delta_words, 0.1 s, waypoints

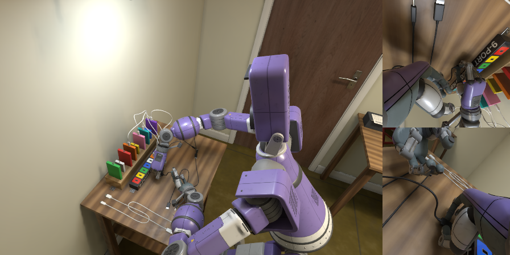R -81 1038 774, -1 100 -2, -32 -3 -95, 4, tips 17 33 106, 20 59 108, 7 45 63, -11 43 56. L -7 935 723, -45 -28 85, -3 -94 -33, 20, tips 15 -29 125, 24 -64 125, 6 -64 125, -10 -40 66. Base. Camera 1049, 5 66 75, 100 -8 0

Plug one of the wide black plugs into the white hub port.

R right 10 up 45 near 2 tipaway 7 ccw 5 tipright 2 close 4t500506497i499492496m500501499r500500500 L near 1 tipaway 0 close 1i500500500m500500500r500500500 B500500500
